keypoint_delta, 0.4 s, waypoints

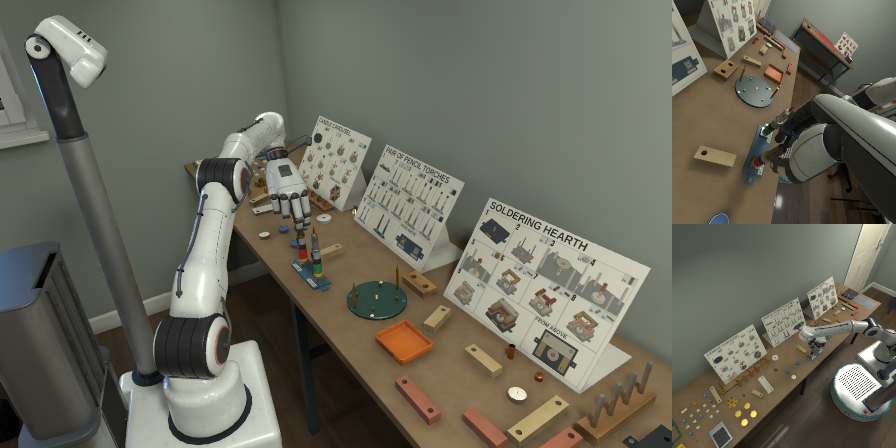R -157 661 1252, 0 100 1, 35 1 -94, 29, tips 22 40 177, 33 89 178, 9 91 178, -14 59 85, -31 56 78. Base. Camera 827, -3 48 88, 100 7 0

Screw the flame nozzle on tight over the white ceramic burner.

R500500501500500494500499504t499502500i500501500m500500500r500499506l501499506 B500500500
